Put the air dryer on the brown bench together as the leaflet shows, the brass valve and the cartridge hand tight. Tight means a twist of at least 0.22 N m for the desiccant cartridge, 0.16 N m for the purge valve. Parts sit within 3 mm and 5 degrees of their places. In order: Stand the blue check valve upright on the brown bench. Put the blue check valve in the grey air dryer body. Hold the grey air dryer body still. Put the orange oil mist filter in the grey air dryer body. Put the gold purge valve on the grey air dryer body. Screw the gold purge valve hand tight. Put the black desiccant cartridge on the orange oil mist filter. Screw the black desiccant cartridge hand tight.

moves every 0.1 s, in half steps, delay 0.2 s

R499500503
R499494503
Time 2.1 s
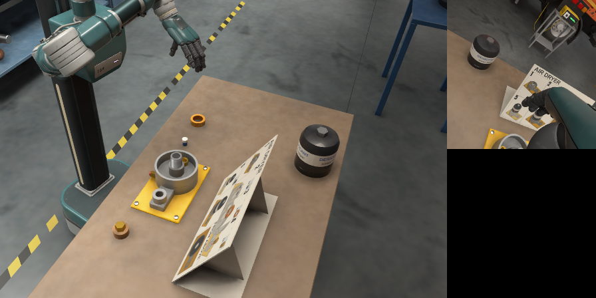C544 R485674532500600501584500446096t515488623i521606624m504606625r487607622l472604602e414643480

R499480504e500484500
R499462504e500466500
R499450504e500456500
R499450503e500456500
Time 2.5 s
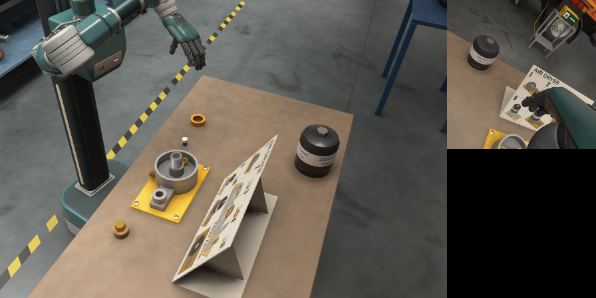C544 R485669532500600501584500446096t515488623i521606624m504606625r487607622l472604602e414639480

R501456502e499458498
R501460502e499460498
R499470503e501464496
hold
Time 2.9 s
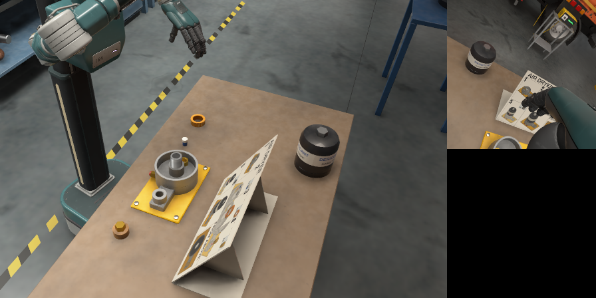C544 R485659532500600501584500446096t515488623i521606624m504606625r487607622l472604602e414630480

R499498504
hold
hold
hold
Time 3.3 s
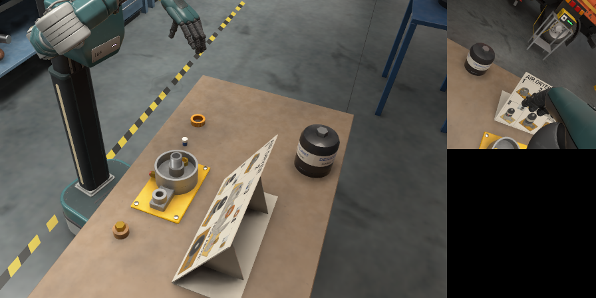C544 R485659532500600501584500446096t515488623i521606624m504606625r487607622l472604602e414627480

hold
Ri499500500m500493500r500499500
Ri497500500m500467494r500480501l501492504
Ri495500500m501445473r501448487l503463506
Rm502451457r502439457l507440486
Ri497500500m501475462r502461448l506449460
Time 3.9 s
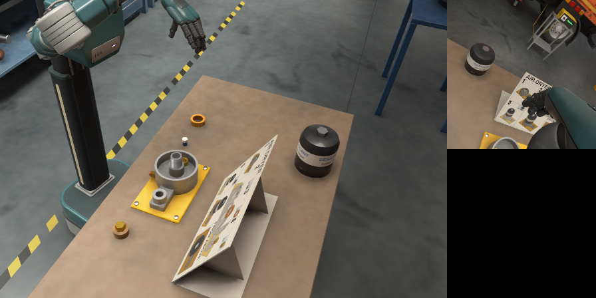C544 R485658532500600501584500446090t515488623i519606624m504581622r487592623l473598606e414627480

Rr502488463l506477456
Rm501498493r501499489l501497473
Rm501500495r500500498l500500490
Rm500500496r500500498l500501497 B500500501
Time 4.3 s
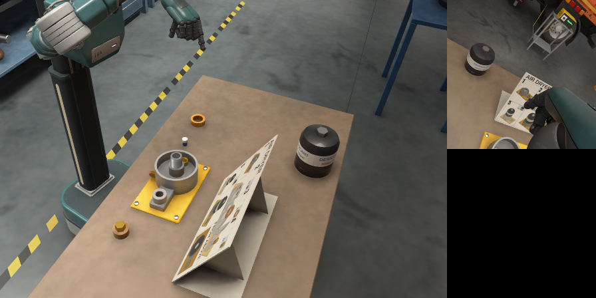C544 R485658532500600501584500446072t515488623i515605624m506544579r490540569l479538566e414627480

Rl500500498 B500500510
Rr500500498l500500499 B500500527
B501500545
B501500557
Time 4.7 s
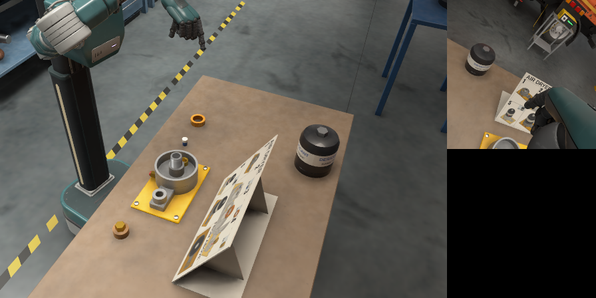C544 R486658533500600501585500447072t515488623i515605624m506544574r490540567l479539560e417627481

B501500561
B501500558
B501500547
B501500530
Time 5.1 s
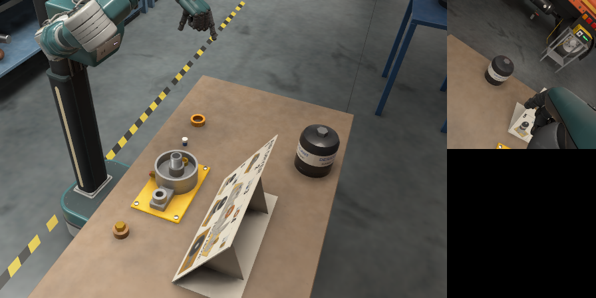C544 R494659551500600501593500462072t515488623i515605624m506544574r490540567l479539560e435627488

B500500512
hold
hold
hold
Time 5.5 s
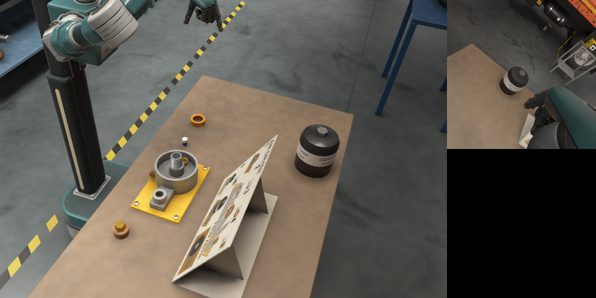C544 R496658559500600501595500470072t515488623i515605624m506544574r490540567l479539560e441627491

hold
R499504503i500496501
R495522497498500501500t500506501i500490501
R491546492496500501500t500511501i500485501
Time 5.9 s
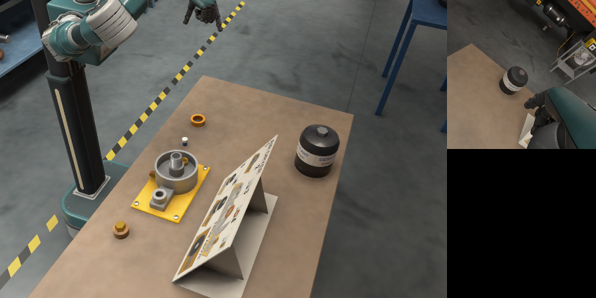C544 R496658559500600501595500469071t515488623i515605624m506544574r490540567l479539560e441627490

R489576485492500502500t500512501i500487500
R485598480490500503500t500513500i500487500
R481614474487500504500t500512500i500489500
R481620474485500505500t500513500i500494500
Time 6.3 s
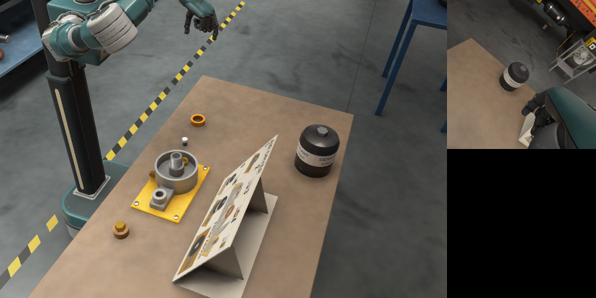C544 R494671556499600497595500469051t515500624i515588625m506544574r490540567l479539560e441633487

R481622474485500505500t500504500i500496500r500501499
R481624474485500505500t501516499i502483498m500500498r500501498l500500498
R481624474485500505500t500502500i500499500m501500500r500500499l501500500e517548495
R481622474485500505500t500505500i500497500l501500500e519548500
